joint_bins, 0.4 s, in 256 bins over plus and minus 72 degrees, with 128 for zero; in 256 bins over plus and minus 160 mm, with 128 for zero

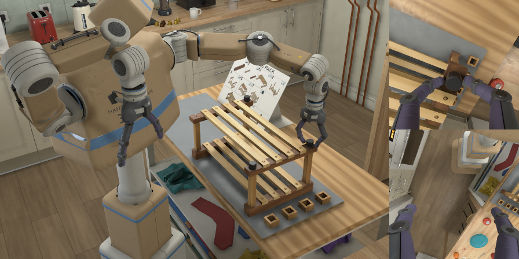R joints 144 28 -99 117 -84 50 88, 284 -199 526, 0 0 -100, 0 100 0, 126, tips 0 -74 146, 0 74 147. L joints 92 33 -116 39 -75 20 -82, 482 458 240, 0 0 -100, 100 -1 0, 34, tips 0 26 146, 0 -25 146. Torso joints 750. Base. Camera 975 -862 1161, -52 67 -53, 81 59 -5

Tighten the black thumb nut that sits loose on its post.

128 128 128 128 128 128 128 255 128 128 128 128 128 128 128 128 125 129 129 130 210 69 128 128 128 128 128 128 129 128 128 128
